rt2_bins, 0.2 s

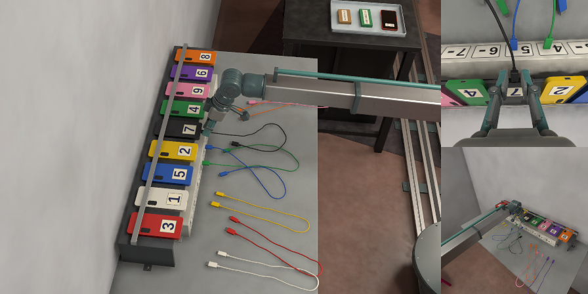R 1089 1 126, 35 0 -94, 0 100 0, 21. Base. Camera 903 1226 1434, 8 -66 -75, -99 -11 0

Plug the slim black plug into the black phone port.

0 128 128 128 128 128 128 188 128 128 128
